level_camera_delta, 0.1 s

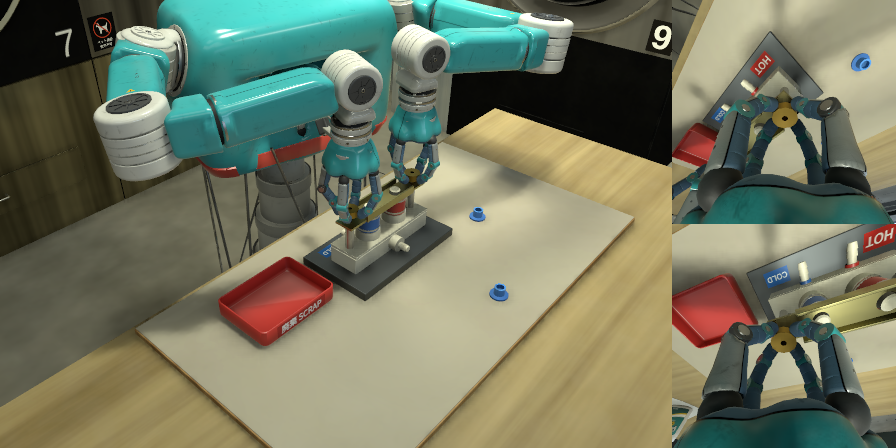R 19 560 818, 0 100 0, 96 0 -29, 21, tips 0 -18 124, 17 0 123, 0 17 123, -18 0 123. L 127 564 935, 0 100 0, 68 0 73, 24, tips 0 20 124, 18 0 124, 0 -18 124, -19 0 124. Base. Camera 1477, 0 58 81, 100 1 0

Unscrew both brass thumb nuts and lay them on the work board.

R500500500500500500485t500508496i491499497m501490495r508499496 L500500500500498500484t500494498i493500496m500505497r509500497 B500500500
